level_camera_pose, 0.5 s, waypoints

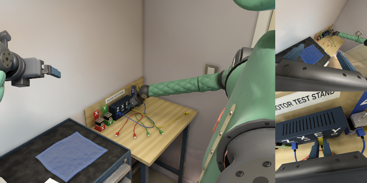R -64 824 1335, -51 77 38, 60 0 80, 15. L -310 278 637, 8 56 82, 99 -11 -2, 110. Base. Camera 887, -1 47 88, 100 1 0
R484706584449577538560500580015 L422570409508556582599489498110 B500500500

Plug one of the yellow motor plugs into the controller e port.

R482706586447575540561501580001 L423569409508556582599489498110
